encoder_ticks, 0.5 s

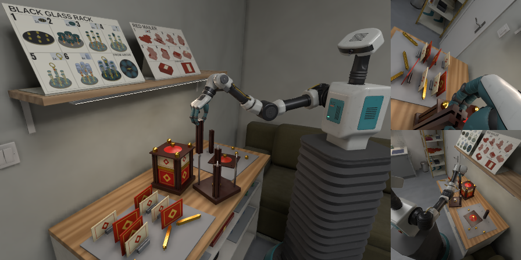R joints 72 -3 56 15 -92 -22, 694 -153 398, 3 0 -100, 87 50 3, 22, tips 16 31 123, 24 68 125, 6 68 124, -10 42 56, -22 41 51. Torso joints 443. Base. Camera 894 888 724, -16 -93 -33, -99 17 0
2868,2016,2686,2217,997,1794,22,16,31,123,24,68,125,6,68,124,-10,42,56,-22,41,51,443,0,0,2048

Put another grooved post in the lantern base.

2827,2017,2697,2217,1021,1786,7,20,58,112,22,52,120,6,54,119,-10,43,56,-22,41,51,443,0,0,2048
